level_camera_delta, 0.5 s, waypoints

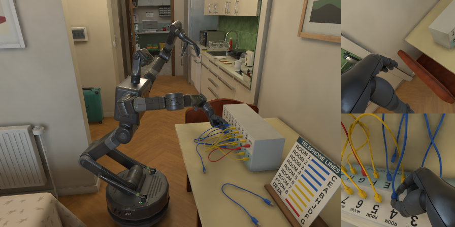R 324 632 1259, 82 4 -57, -5 100 0, 0, tips 16 37 124, 16 58 125, 7 45 63, -10 43 55, -22 42 51. L 139 291 1750, 0 100 0, -99 0 15, 96, tips 15 12 123, 21 -106 124, 4 -106 125, -13 -107 122, -28 -104 102. Base. Camera 1557, -1 40 92, 100 2 0

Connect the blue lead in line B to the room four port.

R512501502501500501500t504527488i505473487m500500500r500500500l500500500 L500500500500500500500 B500500500
